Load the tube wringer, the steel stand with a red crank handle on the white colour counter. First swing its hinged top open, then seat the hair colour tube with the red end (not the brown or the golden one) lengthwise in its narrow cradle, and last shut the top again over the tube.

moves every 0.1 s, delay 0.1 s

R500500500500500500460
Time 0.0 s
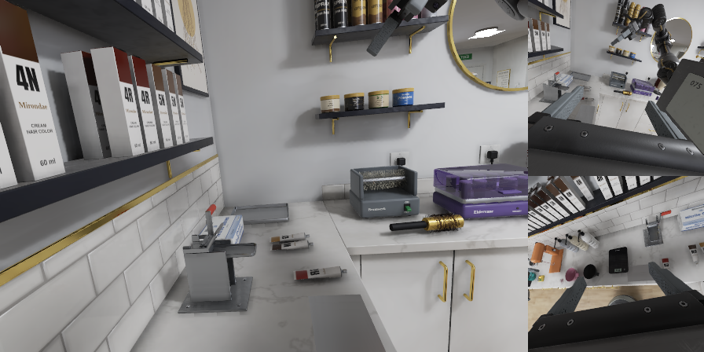C511 R553470368436573476491523597110e649441414 L545492264517507598599497483110e553528152

R498503503499502500460
R495509509497504500460
R491518517495507500460
R486526526492511500460
R480535535490515500460
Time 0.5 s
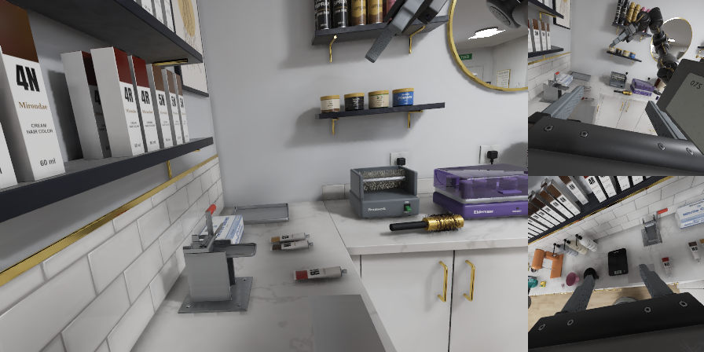C511 R551473371435572477496527596079e648445416 L545492263517507598599497483110e553528152

R476541542488519500466
R473546544486521499500 L500500500
R470549542485522499500e482550515
R465551537485523500500e484543511
R461551531485523501500e480537507
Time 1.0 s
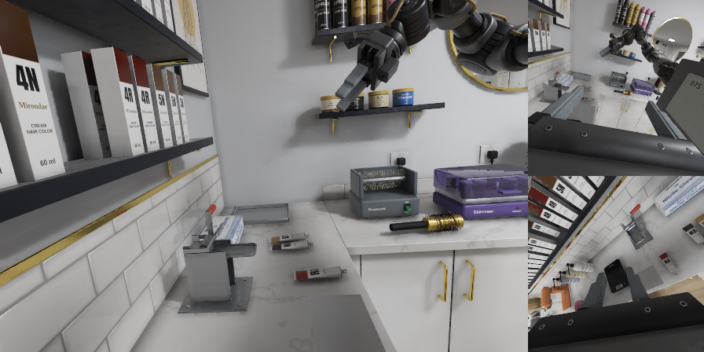C511 R537497392429568483528549582036e639469426 L545492264517507598599497483110e553528152

R457551522484523501500
R453552515483523502500
R449551507483523503500e458556499
R448549501484522503500e454558493
R447547497484521503500e452557487
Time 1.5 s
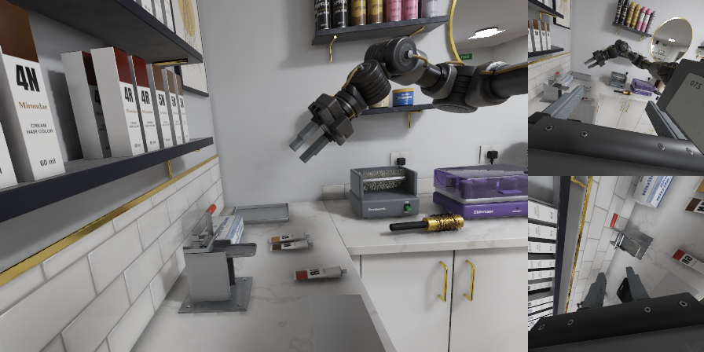C511 R514522400423563493552569549036e624492427 L545491264517507598599497483110e553528152

R448545495484520503500
R450543496485519503500
R452542498486517503500
R455538501488515503500
R460534503490512503500
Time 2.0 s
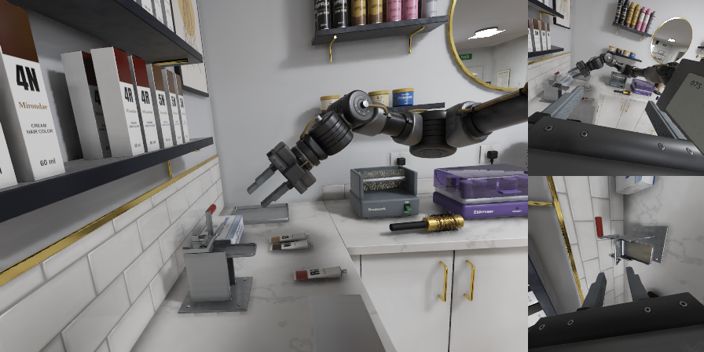C511 R489545398420560501560579512036e603518418 L545492264517507598599497483110e553528152

R469525503493509503500
R480516503496506502500
R489509502498504502500
R495504501
R497502501499501501500
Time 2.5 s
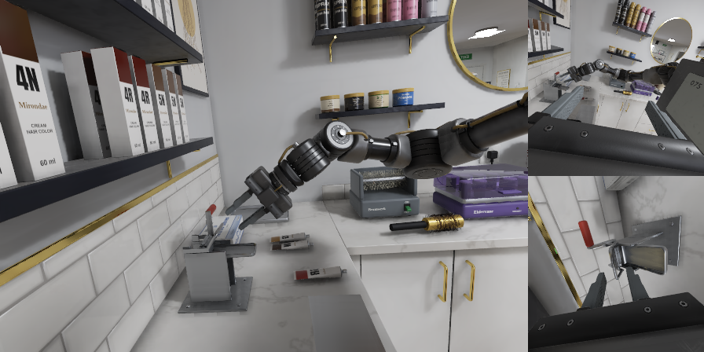C511 R477555399419558505558581498036e594528410 L545492264517507598599497483110e553528152

hold
hold
hold
hold
R493502501
R486505502
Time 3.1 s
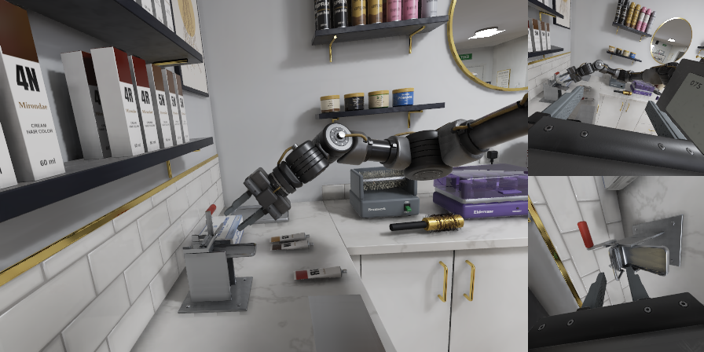C511 R476555399418557505557582496036e594529410 L545492264517507598599497483110e553528152

R479509503500501500500
R477512503
R480512502
R485509501
R492504501
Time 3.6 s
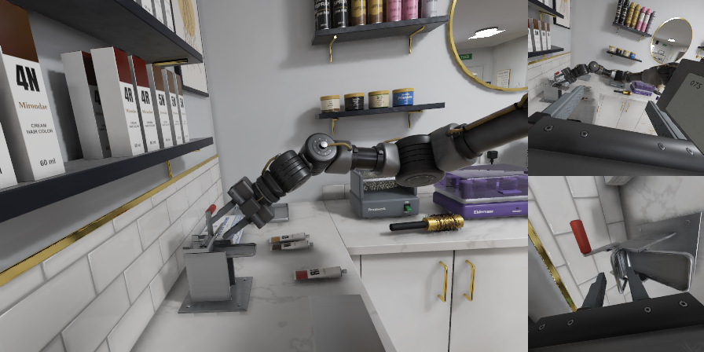C511 R466561401418557506557582496036e586531405 L545492264517507598599497483110e553528152

hold
hold
R500500500500500500471
hold
R500500500
hold
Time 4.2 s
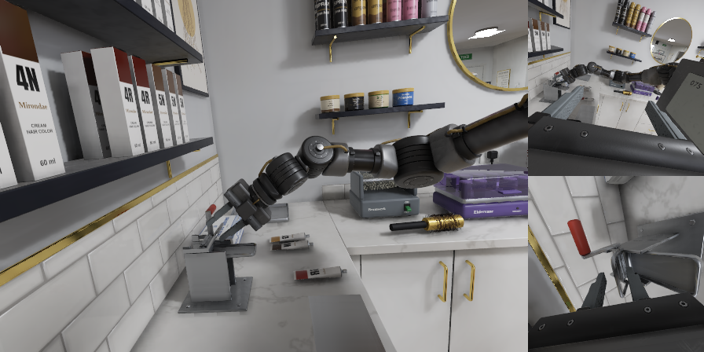C511 R465561401418557506557582496036e584531403 L545492264517507598599497483110e553528152

hold
hold
hold
R500498500500500500497
hold
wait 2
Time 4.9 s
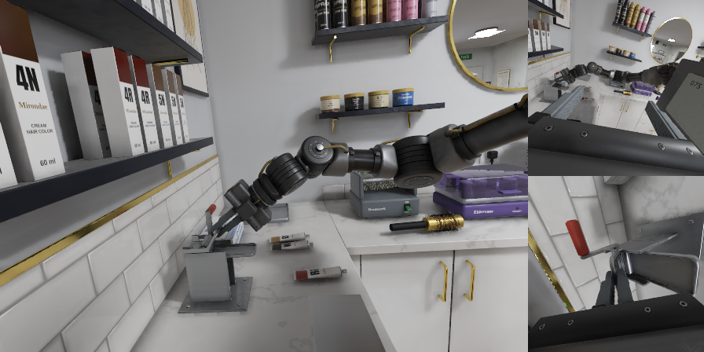C511 R465562401419558506558582496007e584531403 L545492264517507598599497483110e553528152

hold
R497493500500500502500
R493488501
R487480501501500504500
R481477502501500505500
R475479502501499505506
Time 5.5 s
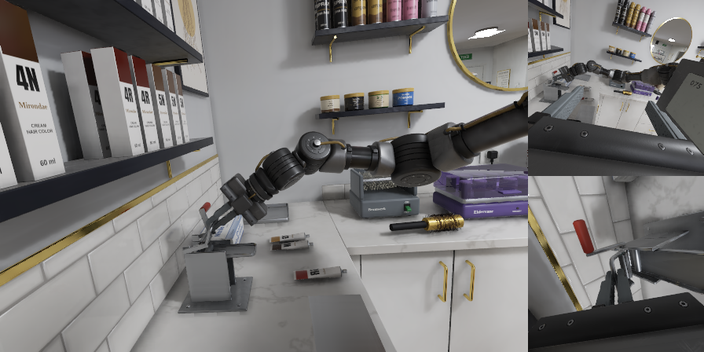C511 R462556401417555506555583496007e582530403 L545491264517507598599497483110e553528152

R471482502501499505500
R470487502501499505500
R471491502501499505500
R476496502501500504500
R481498502501500503500
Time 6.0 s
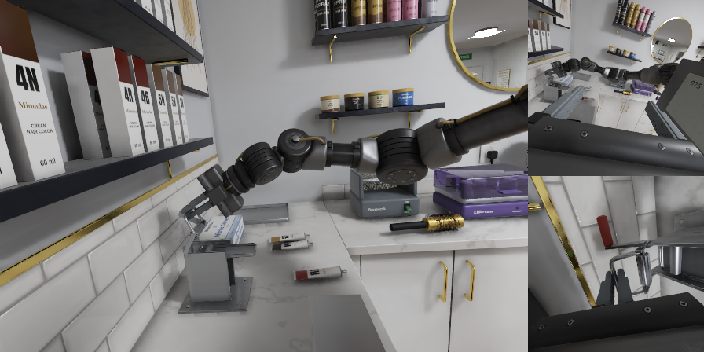C511 R447550402413548506548588496007e572526397 L545492264517507598599497483110e553528152

R487499501
R493499501501499502529
hold
hold
hold
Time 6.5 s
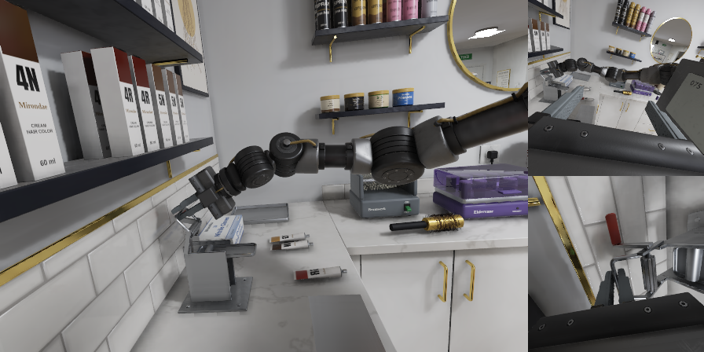C511 R443549402411545506545589497017e567525393 L546491264517507598599497483110e553528152

R500502499
hold
hold
hold
R500500500
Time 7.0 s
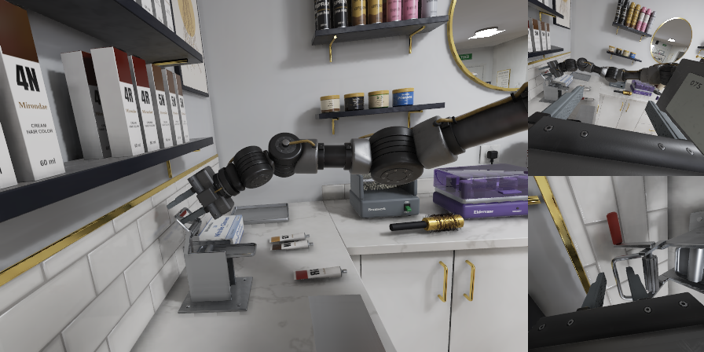C511 R443549402411545506545589497036e567524393 L545492263517507598599497483110e553528152

hold
R500500500
hold
R504498500
R510494499
R521491499501500499500
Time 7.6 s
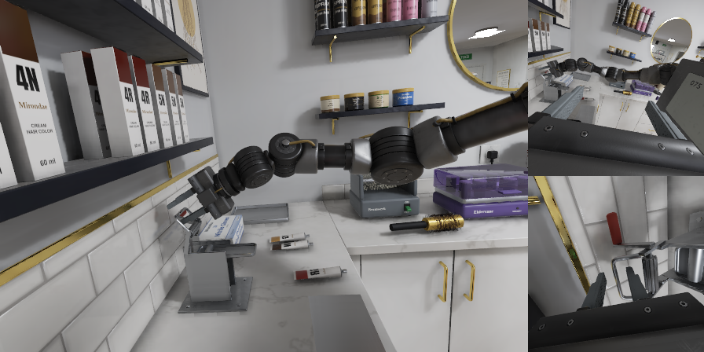C511 R443549402411545506545589497036e567525393 L545492264517507598599497483110e553528152

R532489498503498499500
R543491500508495498500
R552498502515489497500
R556506503521485495500
R557512503525483494500
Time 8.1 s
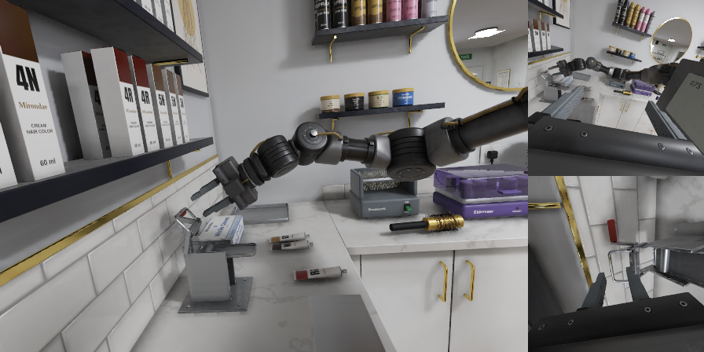C511 R460546402412547505547588510036e583526405 L545492263517507598599497483110e553528152

R557513503526482494512
R558514504526481494500
R558514504526482494500
R558516504526482494500
R557519505526482494500
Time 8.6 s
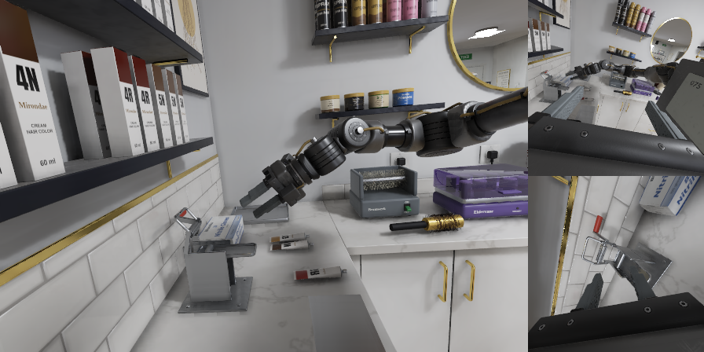C511 R489552405416554502544567560048e608516420 L545492264517507598599497483110e553528152

R558523506526482494500
R558528505525482494500
R554531504523484495500
R549536504521486495500
R545541504519487496500
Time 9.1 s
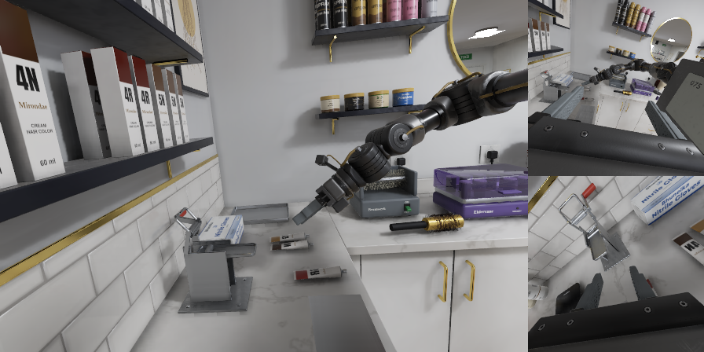C511 R517564407420560502525530592048e628497427 L545492264517507598599497483110e553528152

R539542504516489496500
R533538504513491497500
R524528503509494498500
R516518501506496499500
R508510500503498499500
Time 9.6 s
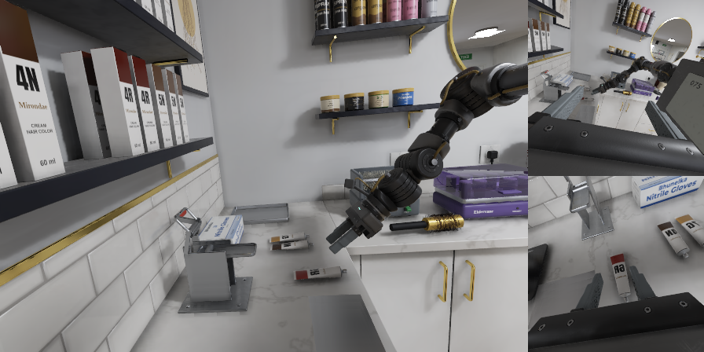C511 R536582409423564504509504600048e631495427 L545492264517507598599497483110e553528152

R504505500502499499500
R502503500
hold
hold
hold
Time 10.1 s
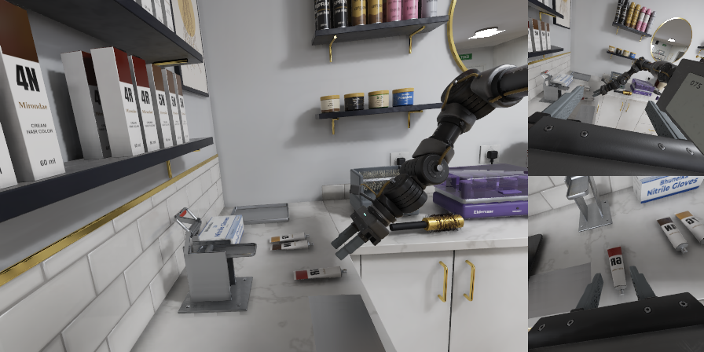C511 R538585410424564505507500600048e632496427 L545492264517507598599497483110e553528152

R500500500
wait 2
R498505500
R494511500
R491518500500499500500
R489523500
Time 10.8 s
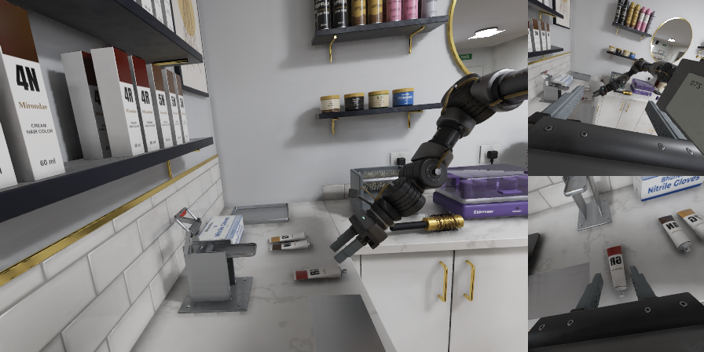C511 R537588410424565505507500600048e631499427 L545492263517507598599497483110e553528152

R492525500
R495522500
R498518500
R500514499
R500508500
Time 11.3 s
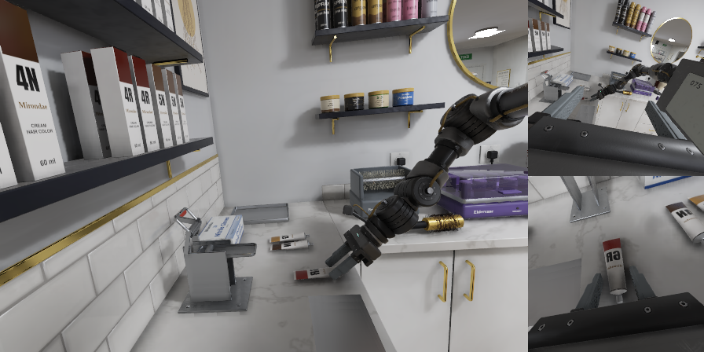C511 R534599410424565504506500600048e630511425 L545492264517507598599497483110e553528152

hold
hold
R500499500500500500479
hold
hold
hold
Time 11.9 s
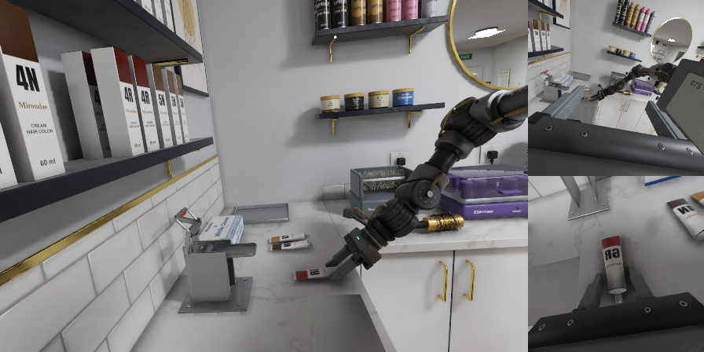C511 R534601410424565504506500600045e630513424 L545492264517507598599497483110e553528152

hold
hold
R500500500500500501496
hold
R501500500500500500500
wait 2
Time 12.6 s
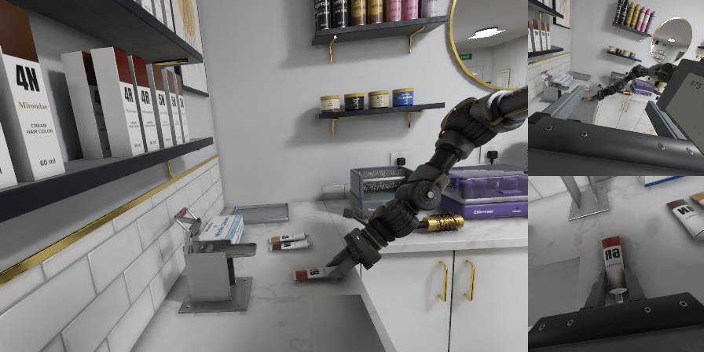C511 R534601410423564504506500600031e630513424 L545492264517507598599497483110e553528152

hold
R500492500
R499484499
R494472499
R490463498
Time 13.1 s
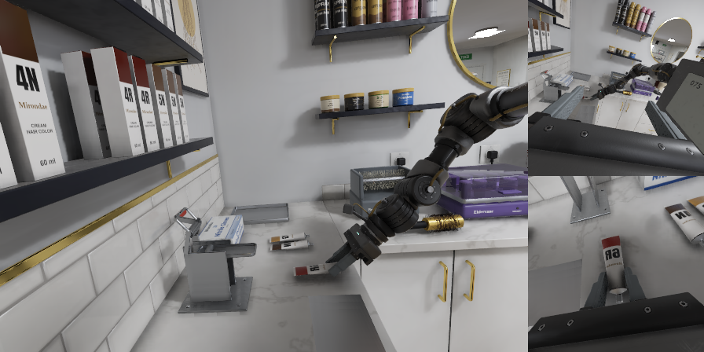C511 R534597410424564504506500600031e630510425 L545492264517507598599497483110e553528152

R485455497
R480451496500500501500
R475452495
R470455494
R463462494
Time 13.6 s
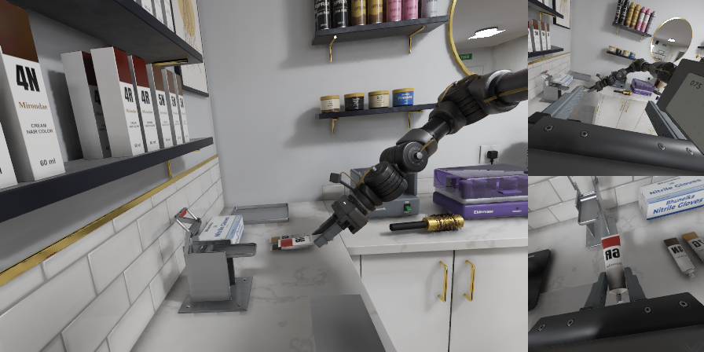C511 R524574408423564505506500600031e629499427 L545492264517507598599497483110e553528152

R457470493500500501500
R451482491
R448491491
R447497490500501501500e453534483
R450499491e453527481
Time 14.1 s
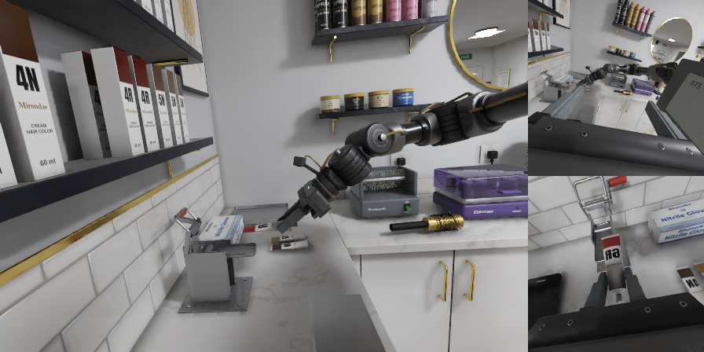C511 R501563404423563504506500600031e616512423 L545492264517507598599497483110e553528152

R454503491
R462507493
R473507495
R484506497
R493503499
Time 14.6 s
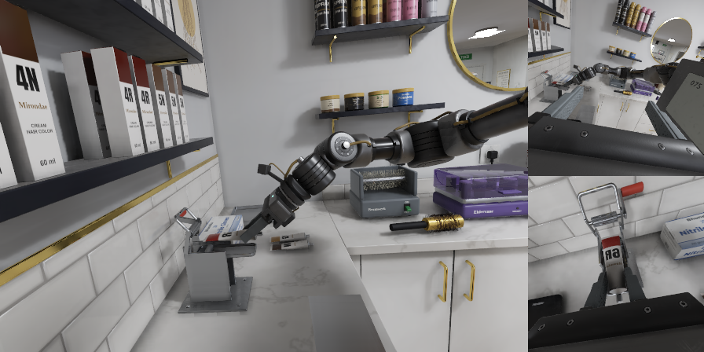C511 R482566400422563505507501600031e597523414 L545492263517507598599497483110e553528152

R497502500
hold
R499500500
hold
hold
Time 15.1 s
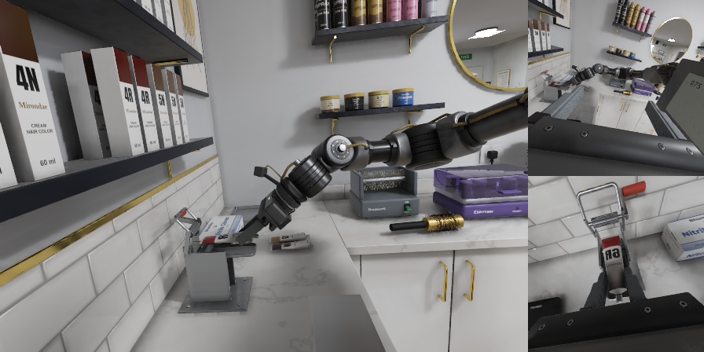C511 R479567400422563505507500600031e595524413 L545492264517507598599497483110e553528152

hold
R501503499
R501507499
R501509499
R501508500
R501506500
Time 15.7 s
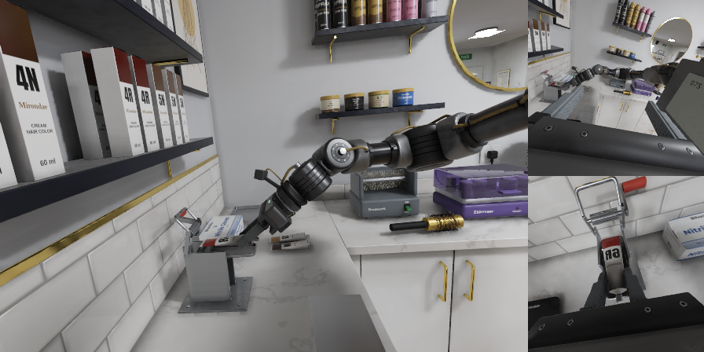C511 R480568399422563505507500600031e595525413 L545492264517507598599497483110e553528152

R500503499501499500510
R500501499501499500506
hold
hold
hold
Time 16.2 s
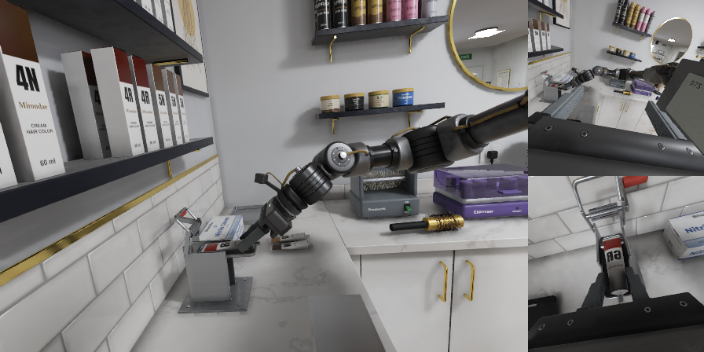C511 R480571399422563505506499600037e595526412 L545492264517507598599497483110e553528152

hold
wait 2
R500491500499501500500
R499482500497502501500
R496474500488508503500
R493472500478514504500
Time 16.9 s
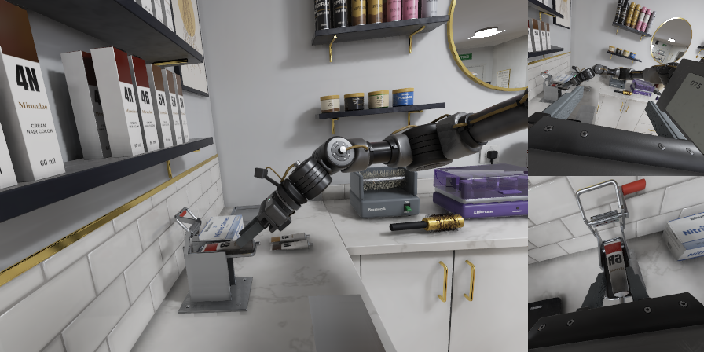C511 R480567399422562505507501600037e595524413 L545492264517507598599497483110e553528152

R489473500472518505500
R486475500470520506500
R483478501469520506500
R481480502469520506500
R478482501469520507500
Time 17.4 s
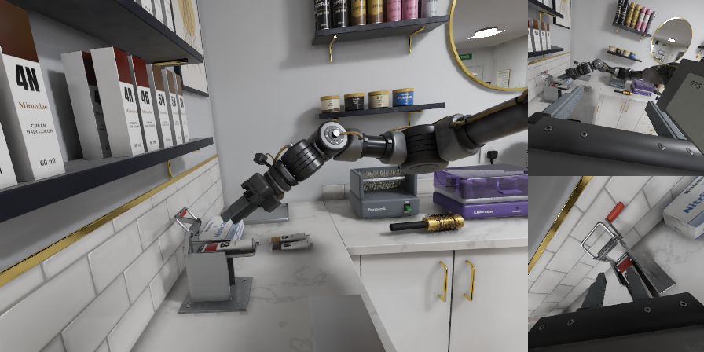C511 R473554400417556501536551579037e592525411 L545492264517507598599497483110e553528152

R476484502469521507500
R474486502469521506500
R472488503470520506500
R469491503471519506500
R466494503473518506500
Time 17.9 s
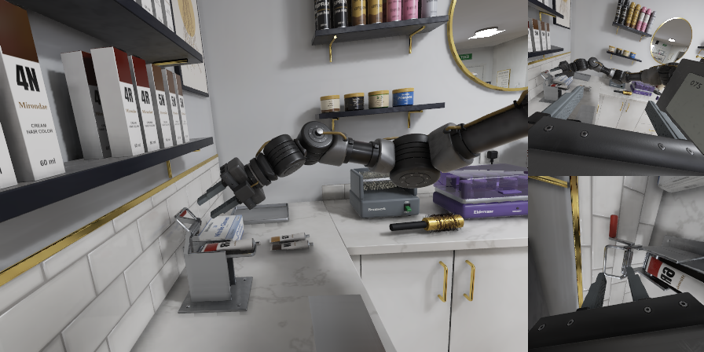C511 R461547400413549503548582531037e583530403 L545492264517507598599497483110e553528152

R466500503481513504500
R469506502490507502500
R475509502
R482509501500501501470
R490505501
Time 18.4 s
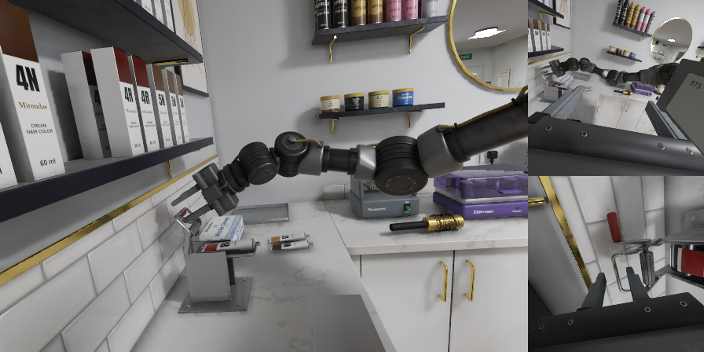C511 R446548401411546505546589497037e569530392 L545492263517507598599497483110e553528152

R497502501
hold
hold
hold
hold
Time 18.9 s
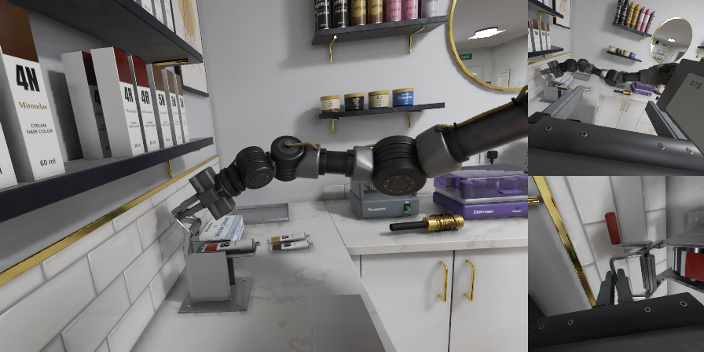C511 R443550402411545506545589497007e567529390 L545492264517507598599497483110e553528152

hold
R505497500500499499500
R512497499501499498500
R521499498501500497500
R530502498500500496500
R534508497500500495500
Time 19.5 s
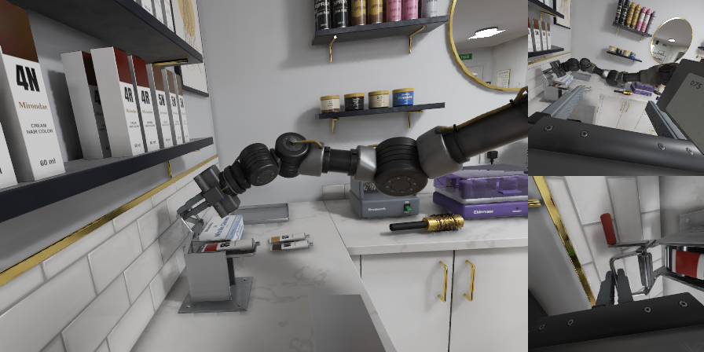C511 R446550402412548506547588497007e570530392 L545492264517507598599497483110e553528152

R533514497501500495500
R528519498501500495500
R522522499500499495500
R516521499500499495500
R511518500
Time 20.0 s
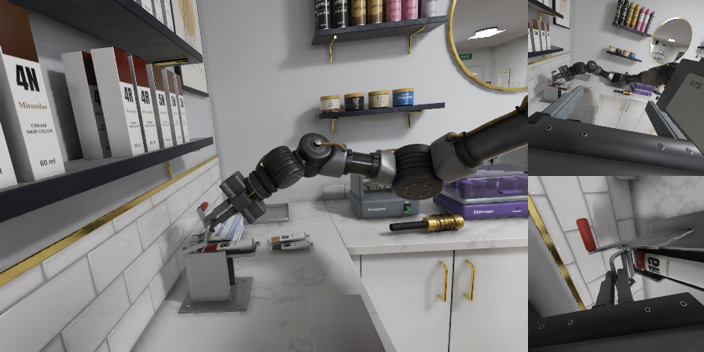C511 R463557400417555505555584496007e581535398 L545492263517507598599497483110e553528152

R506513500501500498500
R502508500
R500502500500500499500
hold
hold
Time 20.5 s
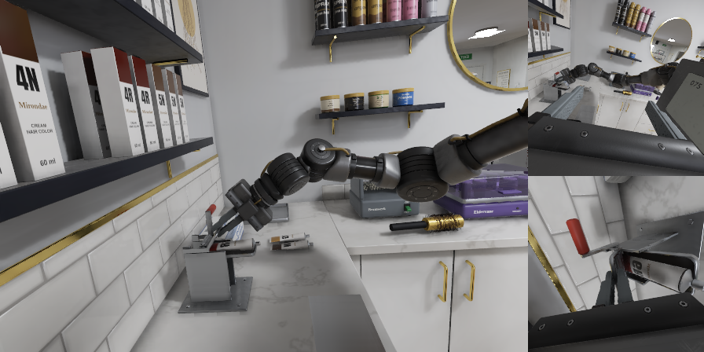C511 R465562400418557505557582496007e584537399 L545491263517507598599497483110e553528152

hold
R500502500501500500515
hold
hold
R499499500
R500498500500500500510
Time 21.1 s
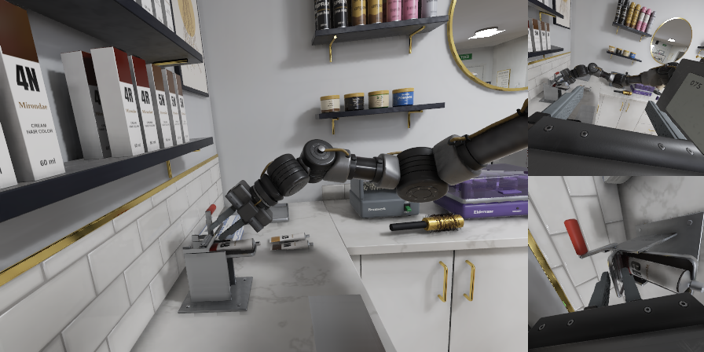C511 R466562400418558505558582497022e584537399 L545492264517507598599497483110e553528152

R505495500
R512490499500500500523e509502504
R521483499
R527477498
R532472498
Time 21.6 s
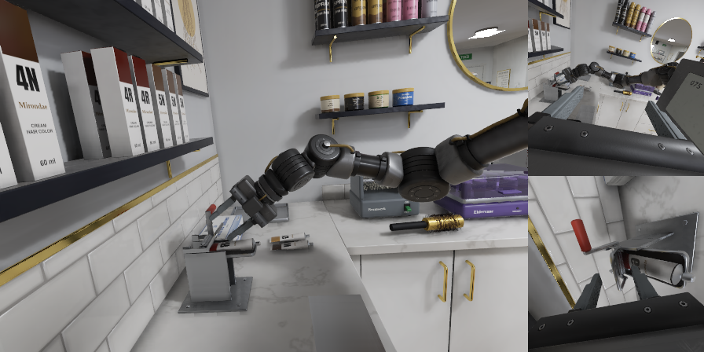C511 R470558400418558505558582496055e587537401 L545492264517507598599497483110e553528152

R534469497
R533469498
R529473498
R522480498
R515485499
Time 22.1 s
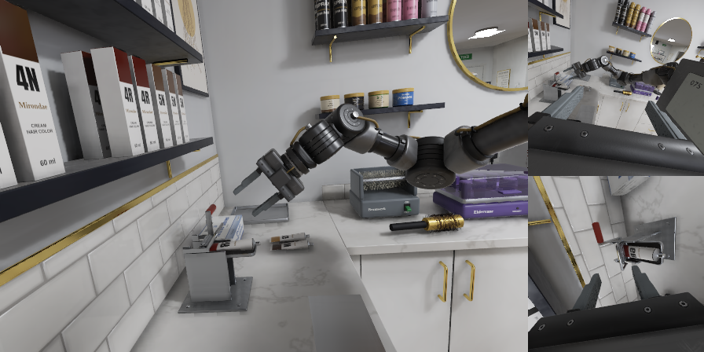C511 R484545399418557506557582497055e596532409 L545492264517507598599497483110e553528152

R508492499
hold
R500500500
hold
hold
